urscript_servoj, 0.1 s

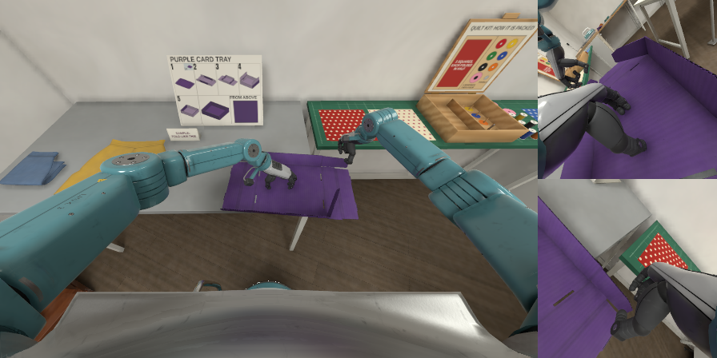R joints 58 30 -51 58 48 -65 16, 602 -296 59, -25 -1 -97, 97 4 -25, 27, tips 17 18 106, 16 76 107, 6 44 74. L joints 68 8 -92 55 100 -42 -51, 497 -40 17, 1 -1 -100, -8 100 -1, 64, tips 15 -7 124, 21 -86 125, 4 -86 125. Torso joints 355. Base. Head 0 55. Camera 124 1 600, 57 0 -82, 0 -100 0
servoj([1.0110, 0.5323, -0.8842, 1.0106, 0.8445, -1.1387, 0.2823]) # right
rq_move(183) # right
set_thumb([0.017, 0.018, 0.106]) # right
set_index([0.016, 0.076, 0.107]) # right
set_middle([0.006, 0.044, 0.074]) # right
servoj([1.1864, 0.1333, -1.6116, 0.9656, 1.7493, -0.7277, -0.8962]) # left
rq_move(85) # left
set_thumb([0.015, -0.007, 0.124]) # left
set_index([0.021, -0.086, 0.125]) # left
set_middle([0.004, -0.086, 0.125]) # left
set_torso([0.355])
set_base([0.000, 0.000, 0.0000])
set_head([-0.0003, 0.9612])

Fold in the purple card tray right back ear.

servoj([0.9932, 0.5047, -0.8884, 0.9502, 0.8312, -1.0796, 0.2595]) # right
set_thumb([0.016, 0.018, 0.107]) # right
set_index([0.016, 0.076, 0.108]) # right
set_middle([0.005, 0.043, 0.074]) # right
servoj([1.1661, 0.1290, -1.6059, 0.9428, 1.7577, -0.7222, -0.9220]) # left
rq_move(124) # left
set_thumb([0.018, -0.013, 0.124]) # left
set_middle([0.003, -0.084, 0.125]) # left
